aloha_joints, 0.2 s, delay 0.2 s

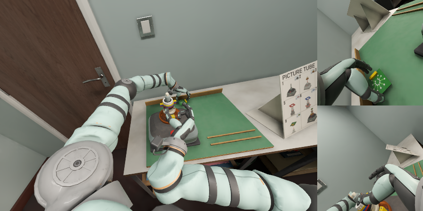R joints 86 -3 -77 108 18 -130 -139, 387 231 1041, 52 85 12, 85 -52 0, 32, tips 13 9 104, 13 70 105, 5 37 63. L joints 85 65 -92 51 -55 50 113, 672 391 812, 0 0 -100, -80 61 0, 65, tips 12 0 105, 20 -78 106, 5 -78 105. Torso joints 169. Base. Head 44 32. Camera 177 65 1292, 48 58 -65, 67 -72 -15
[1.485, 1.138, -1.598, 0.891, -0.952, 0.879, 1.969, 0.81, 0.012, 0.000, 0.105, 0.020, -0.078, 0.106, 0.005, -0.078, 0.105, 1.494, -0.049, -1.352, 1.892, 0.320, -2.261, -2.430, 0.40, 0.013, 0.009, 0.104, 0.013, 0.070, 0.105, 0.005, 0.037, 0.063, 0.169, 0.000, 0.000, 0.000, 0.761, 0.555]

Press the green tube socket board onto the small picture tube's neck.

[1.521, 1.165, -1.613, 0.924, -0.969, 0.892, 2.006, 0.82, 0.012, 0.000, 0.105, 0.020, -0.078, 0.106, 0.005, -0.079, 0.105, 1.550, -0.045, -1.379, 1.861, 0.376, -2.262, -2.357, 0.40, 0.013, 0.008, 0.104, 0.013, 0.070, 0.105, 0.005, 0.036, 0.063, 0.169, 0.000, 0.000, 0.000, 0.759, 0.554]
